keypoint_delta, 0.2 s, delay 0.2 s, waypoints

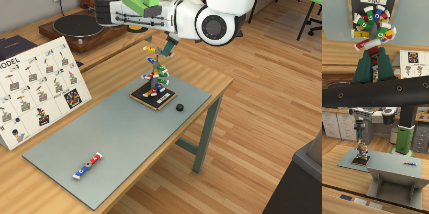R 88 639 1150, -33 94 10, -29 0 -96, 15. Base. Camera 1683, 6 63 77, 99 -10 0

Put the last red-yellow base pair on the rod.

R497517506496500486504500515 B500500500
